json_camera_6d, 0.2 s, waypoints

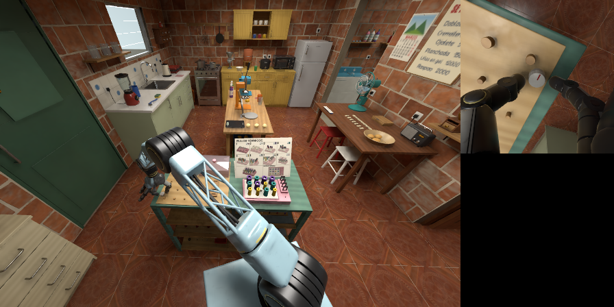R -461 259 1027, 0 76 65, -96 19 -22, 37, tips 0 -31 176, 30 123 158, 0 29 178, -30 125 157. Base. Head -15 41. Camera 1766, 0 -76 -65
{"arm": {"position": [-0.461, 0.259, 1.027], "rotation": [0.286, 0.621, -0.729, -0.958, 0.188, -0.216], "gripper": 0.037, "thumb": [0.000, -0.031, 0.176], "index": [0.030, 0.123, 0.158], "middle": [0.000, 0.029, 0.178], "ring": [-0.030, 0.125, 0.157]}, "base": [0.000, 0.000, 0.000], "head": [-0.268, 0.709]}

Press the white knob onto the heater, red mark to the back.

{"arm": {"position": [-0.461, 0.264, 1.034], "rotation": [0.286, 0.623, -0.728, -0.958, 0.187, -0.217], "gripper": 0.038, "thumb": [0.000, -0.032, 0.175], "index": [0.030, 0.125, 0.157], "middle": [0.000, 0.030, 0.178], "ring": [-0.030, 0.124, 0.157]}, "base": [0.000, 0.000, 0.000], "head": [-0.268, 0.708]}
